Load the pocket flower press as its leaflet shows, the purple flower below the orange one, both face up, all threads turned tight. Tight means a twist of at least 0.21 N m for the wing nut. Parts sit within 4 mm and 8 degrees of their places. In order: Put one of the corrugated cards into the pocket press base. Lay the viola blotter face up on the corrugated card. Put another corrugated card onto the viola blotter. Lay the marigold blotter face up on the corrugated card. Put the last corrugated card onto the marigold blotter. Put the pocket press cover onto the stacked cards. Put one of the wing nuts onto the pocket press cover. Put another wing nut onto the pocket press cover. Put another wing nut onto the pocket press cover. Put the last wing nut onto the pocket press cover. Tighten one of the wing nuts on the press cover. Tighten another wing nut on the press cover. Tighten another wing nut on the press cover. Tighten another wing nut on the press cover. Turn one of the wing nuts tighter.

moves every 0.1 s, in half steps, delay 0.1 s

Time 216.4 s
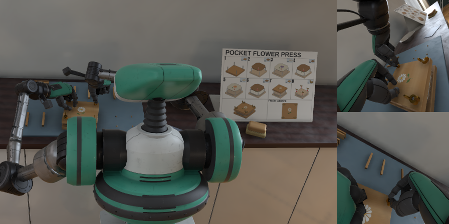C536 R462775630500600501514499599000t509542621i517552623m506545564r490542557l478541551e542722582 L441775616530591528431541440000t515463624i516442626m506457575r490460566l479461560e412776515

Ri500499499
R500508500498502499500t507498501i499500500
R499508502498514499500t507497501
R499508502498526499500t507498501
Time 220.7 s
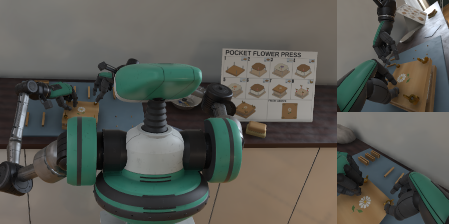C536 R464769630463592484460500592015t515526625i515568626m506543574r490540566l478539560e573732588 L441775616530591528431541440000t515463624i516442626m506457575r490460566l479461560e412776515

Lt500517503
hold
R499504502t500504500i500496500
R499516502498496499500t500505499i501495499r500500499l501500499
R500528500498494499500t501512497i502487497m500500498r500500498l501500498
R500532500500496500500t500501500i500498500m500501500r500500499l501500500
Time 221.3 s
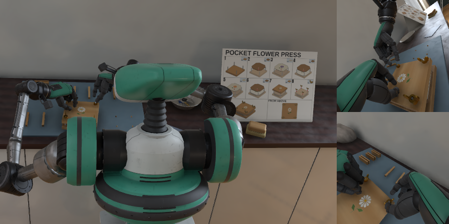C536 R464772629463591483458500591006t516532623i516561625m506543574r490540566l479539559e573734588 L441775616530591528431541440000t515463624i516442626m506457575r490460566l479461560e412776515

R499528502500500500500t500505499i500495499m500500499r500500499l500500499
R498518501500514500500t499496501i499503501m500500501r500500501l500500501
R498506499500528500500t499501501i499501501 Lt499517503
R499504498500534500500t500503499i500497499e491490502
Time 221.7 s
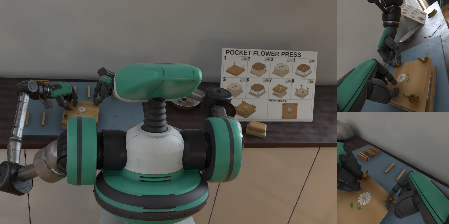C536 R464776629462591485464500593005t515532624i516560625m506544574r490540566l479539559e573735588 L441775616530591528431541440000t515463624i516442626m506457575r490460566l479461560e412776515

R500502500500536500500t500506499i501493498m500500498r500500498l500500499
R498502499501536498500t501508498i502490497m500500497r500500497l500500497
R498500499501536498500t502509498m500500497r500500497 Lt499518503
R498500499500536500500t503511497i502490497m500500497r500500497l501501497
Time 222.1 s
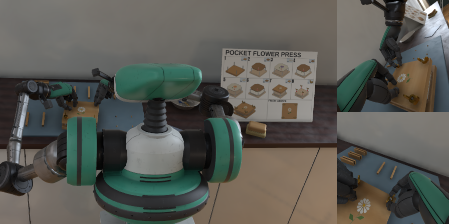C536 R464775629460591496490500599003t514534624i516559625m506544572r490540564l479539557e571734588 L441775616530591528431541440000t515463624i516442626m506457575r490460566l479461560e412776515

R496502499500536500500i501490497m500500497r500500497
R498502499501536498500t504507498i500494498m500500497l501501498
R498502501499536498500t505506499i500495499r500501499l500501499
R498502501498536499500e462492496
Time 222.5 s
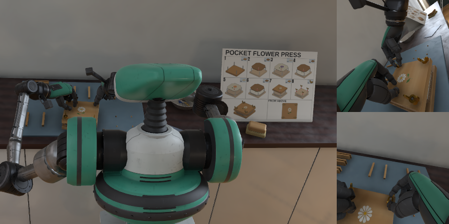C536 R464775629460591507516500599002t512534624i516559625m506544568r490540561l479540555e565734588 L441775616530591528431541440000t515463624i516442626m506457575r490460566l479461560e412776515

R498502499500536500500l500500501
R498502499501536498500t504507499i500493498m500500501r500500501
R498504501501534498500
R498502501500522500500
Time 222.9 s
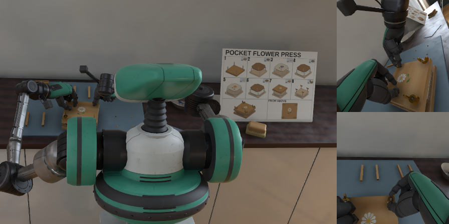C536 R464775629463591517541500591003t511534624i516559626m506544568r490541561l479540555e557733586 L441775616530591528431541440000t515463624i516442626m506457575r490460566l479461560e412776515

Rt505508498i501492498
Rm500500499r500501499l500500499
hold
R498504501501502498500m500500498r500501498
R498504501501514498500m500500498l500500499
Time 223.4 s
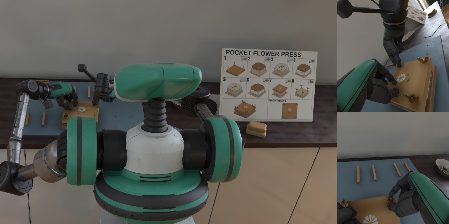C536 R464775629464591519547500588002t511534624i516558626m507544568r490541561l478540555e554734586 L441775616530591528431541440000t515463624i516442626m506457575r490460566l479461560e412776515

R498504501500528500500t506507499i501493498r499500498 Lt500519503
R498504501500536500500t506506499
R496502501500538500500i500495498
R496504501500538500500t503505499i500496499m500500501r500500501
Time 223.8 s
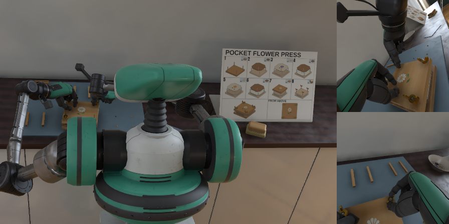C536 R464775629468591525561500579002t512534624i517558626m507544566r490542559l478540554e548734584 L441775616530591528431541440000t515464624i516442626m506457575r490460566l479461560e412776515

R496504501500534500500i500497499l501500501e454494479 Lt500518503
R496504501500520500500i500496499m500500502r500500502
R497502503501508498500t503504499l501500501
hold
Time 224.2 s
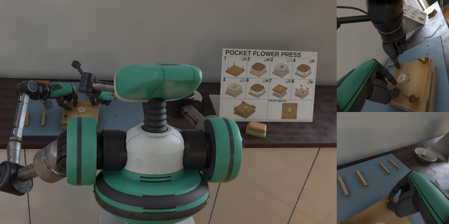C536 R464775629474591532577500564003t512534624i516559626m507544568r490541560l479540555e539733580 L441775616530591528431541440000t515464624i516442626m506457575r490460566l479461560e413776515

Ri501496499m500500501r500500501l500500501
R497504503499498502500t502503499i500497499
R499504504499486502500t501501500i500499500
R503504505498472499500t500499500i500501500m500500499r500500499l500500499
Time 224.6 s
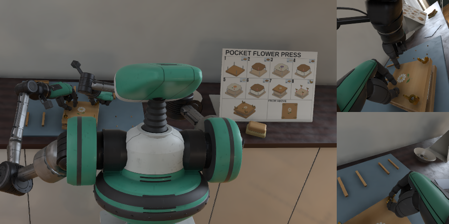C536 R464775629474591532576500565003t512534624i516559626m507544569r490541561l478540556e541733581 L441775616530591528431541440000t515464624i516442626m506457575r490460566l479461560e413776515

R503502505498464499500t500498500i500501500
R501500504500466500500t499500500i500500499
R501490504500480500500t499500500i500501500
R499482504t500497500i499504500
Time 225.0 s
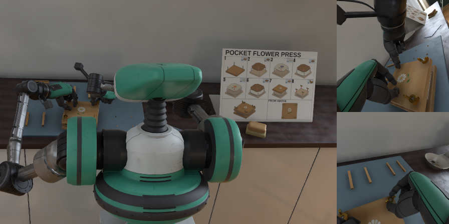C536 R464775629467591525559499581005t512532624i516559625m507544568r490541560l478540555e549733584 L441775616530591528431541440000t515464624i516442626m506457575r490460566l479461560e412776515

R497474503t502492500i499510500m500500502r500500502l501500502
R498474501r500498503
R499484502t503496500m500501503r500498503l500500502e501486502
R499496502m500500502r500499503l500500502
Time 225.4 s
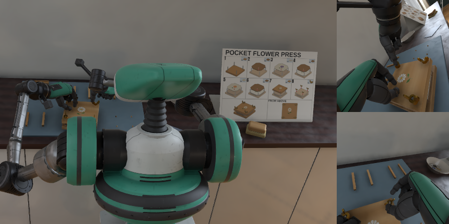C536 R464769629467591524558500581016t513525624i515568625m507544570r490540563l479540556e549731584 L441775616530591528431541440000t515464624i516442626m506457575r490460566l479461560e412776515

Rm499500502
Rm499500502
R499500502500498500500t500501500i500499500m500500503r500501501l501499502
R500498500502494499500t501506499i501495499m500500501r500501500l501499501
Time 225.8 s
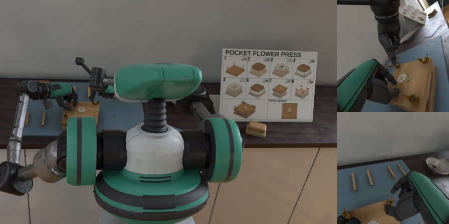C536 R464769629467591524558500581017t515524624i515569625m506544572r490540565l478540558e549730584 L441775616530591528431541440000t515464624i516442626m506457575r490460566l479461560e412776515

R500498500505488497500t500501500i500499500m500500501r500500501
R500500500506478493500
R499502502508470492500
R499502504512468493500 Lt499517503
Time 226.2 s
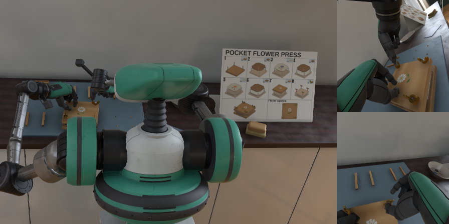C536 R464768629467591524550496586014t515527624i515568625m506544574r490540566l479539559e552730585 L441775616530591528431541440000t515464624i516442626m506457575r490460566l479461560e412776515

R499502504512466493500
R498502501512466493500e533490507
R499502502512466493500
R499500502511466491500
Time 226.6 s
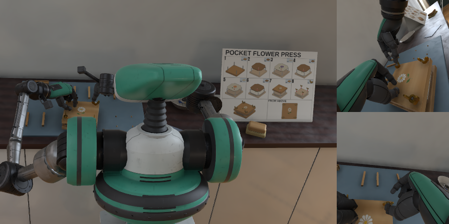C536 R464768629467591524527485595015t515526624i515568625m506544574r490540566l479539559e559729587 L441775616530591528431541440000t515464624i516442626m506457575r490460566l479461560e412776515

R499502502511466491500
R499502502512466493500
R499504502512466493500e534492503
R499502502512466493500
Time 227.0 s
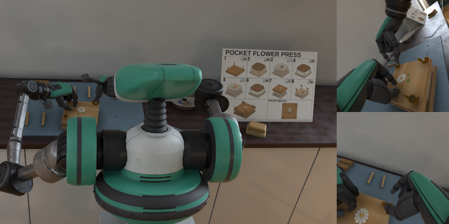C536 R464768629467591524501475597015t515526624i515568625m506544574r490540566l479539559e566728588 L441775616530591528431541440000t515463624i516442626m506457575r490460566l479461560e412776515

R499502504510466492500
R499502504510466492500
R498502501512466493500
R499502502513466491500e525488501
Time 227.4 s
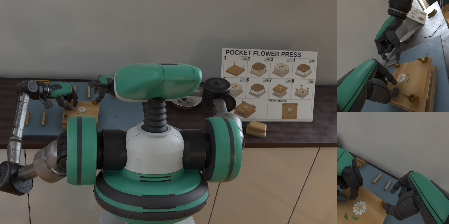C536 R464768629466591524472466590015t515526624i515568625m506544574r490540566l479539559e573726588 L441775616530591528431541440000t515463624i516442626m506457575r490460566l479461560e412776515

R499502502513466491500
R499502504512466493500 Lt500518503
R499502504510466492500
R499502502510466492500e515480498
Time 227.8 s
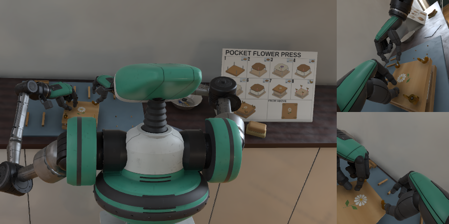C536 R464769629466591524451461578015t515526624i515568625m506544574r490540566l479539559e577725588 L441775616530591528431541440000t515463624i516442626m506457575r490460566l479461560e412777515

R499500502512466493500
R499502502512466493500
R499502504510466492500
R499502504511466491500
